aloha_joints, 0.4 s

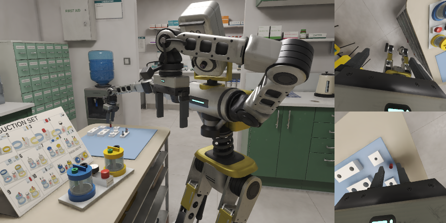R joints 73 93 -93 39 -74 67 4, 215 -801 58, 10 -17 -98, -87 -50 0, 34. L joints 140 44 -109 106 128 -98 59, 360 182 333, 0 0 -100, 0 -100 0, 110. Torso joints 424. Base. Camera 715 728 520, -51 -82 -25, -85 53 -1
[2.450, 0.770, -1.895, 1.848, 2.242, -1.713, 1.024, 1.00, 1.272, 1.626, -1.626, 0.676, -1.295, 1.169, 0.074, 0.31, 0.424, 0.000, 0.000, 0.000]

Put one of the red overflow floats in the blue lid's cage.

[2.449, 0.769, -1.895, 1.848, 2.242, -1.713, 1.024, 1.00, 1.228, 1.608, -1.685, 0.661, -1.204, 1.111, 0.055, 0.31, 0.424, 0.000, 0.000, 0.000]
